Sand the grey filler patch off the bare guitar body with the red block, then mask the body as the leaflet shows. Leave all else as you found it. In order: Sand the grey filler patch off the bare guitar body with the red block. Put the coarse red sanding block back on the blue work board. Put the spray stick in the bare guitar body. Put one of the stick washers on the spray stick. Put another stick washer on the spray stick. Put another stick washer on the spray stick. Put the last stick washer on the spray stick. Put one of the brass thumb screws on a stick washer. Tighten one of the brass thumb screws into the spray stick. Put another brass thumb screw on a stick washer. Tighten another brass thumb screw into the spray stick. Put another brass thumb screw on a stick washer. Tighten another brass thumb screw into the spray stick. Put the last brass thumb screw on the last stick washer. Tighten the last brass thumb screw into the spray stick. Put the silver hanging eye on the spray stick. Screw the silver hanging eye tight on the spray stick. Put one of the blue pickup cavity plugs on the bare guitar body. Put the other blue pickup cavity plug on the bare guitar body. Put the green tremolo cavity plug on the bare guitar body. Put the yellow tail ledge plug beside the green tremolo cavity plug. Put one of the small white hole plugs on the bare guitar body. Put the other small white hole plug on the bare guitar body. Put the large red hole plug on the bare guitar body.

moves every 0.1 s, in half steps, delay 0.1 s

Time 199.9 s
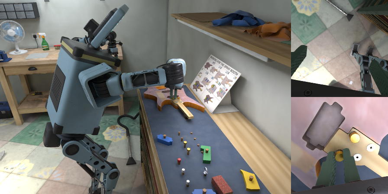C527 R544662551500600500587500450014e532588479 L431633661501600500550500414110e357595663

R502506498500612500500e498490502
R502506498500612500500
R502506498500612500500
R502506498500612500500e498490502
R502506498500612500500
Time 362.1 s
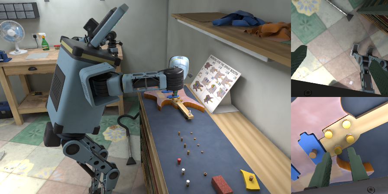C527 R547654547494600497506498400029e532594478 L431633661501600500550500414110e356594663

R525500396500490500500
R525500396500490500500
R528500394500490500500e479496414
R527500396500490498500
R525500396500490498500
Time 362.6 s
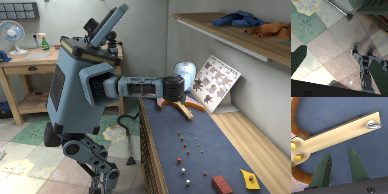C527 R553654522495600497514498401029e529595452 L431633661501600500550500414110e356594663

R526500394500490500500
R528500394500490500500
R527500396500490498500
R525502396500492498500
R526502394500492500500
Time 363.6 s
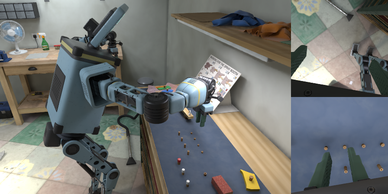C527 R566653465498600498532499405029e509599418 L431633661501600500550500414110e356594663

R525500396500490498500
R525500396500490498500
R525500396500490498500
R525500396500492500500
R525502398502490500500
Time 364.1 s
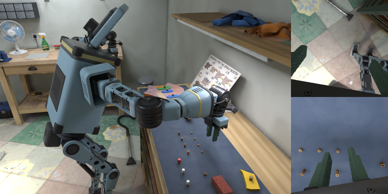C527 R574653434499600499541499409029e502600412 L431633661501600500550500414110e356594663

R525502400502490498500
R521502414500490498500
R517504432500492498500
R513506454
R508506470
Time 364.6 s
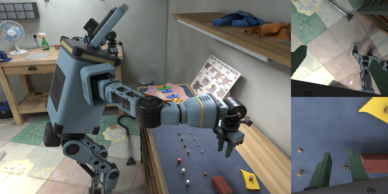C527 R579654411500600500548500412029e503600412 L431633661501600500550500414110e356594663

R504504486498500500500
hold
hold
hold
hold
R500502502
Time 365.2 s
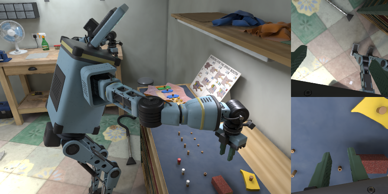C527 R580655408500600500548500413029e504600413 L431633661501600500550500414110e356594663

hold
hold
hold
B501498500
B502492500
B504484499
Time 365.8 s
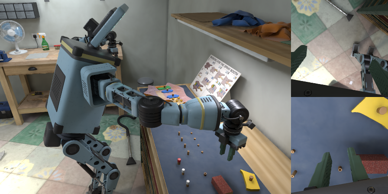C527 R580655408500600499548500412029e504600413 L431633661501600500550500414110e357594662

B506476498
B507471498
R502504498 B508470498
B507473498
B506478499
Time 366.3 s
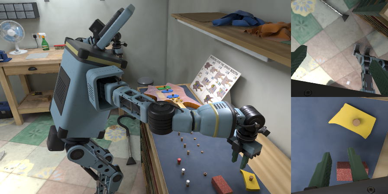C527 R590655396500600500548500412029e513600403 L443633650501600500550500413110e366594654

B504485499
hold
hold
hold
hold
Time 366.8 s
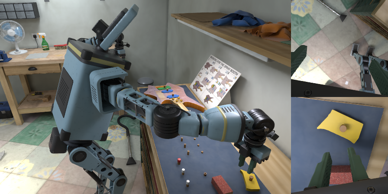C527 R593655393500600500548500412029e517600398 L447633646501600500550500413110e372594649

hold
hold
hold
hold
hold
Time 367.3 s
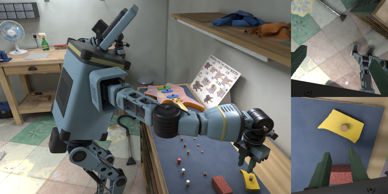C527 R593655393500600500548500412029e517600398 L447633646501600500550500413110e372594649

hold
R514512502
R526526506
R534534512
R534536510
R524532506
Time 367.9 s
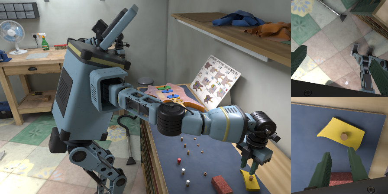C527 R598659394500600500548500412029e522601403 L447633646501600500550500413110e372594649

R512522502
R506510500
hold
hold
R500500500502500500500
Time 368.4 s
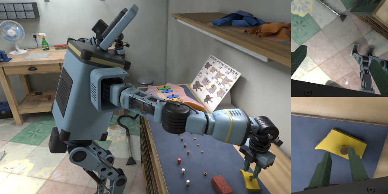C527 R602664394500600499548500412029e526603407 L447633646501600500550500413110e372594649

hold
hold
hold
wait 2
R500498500
hold
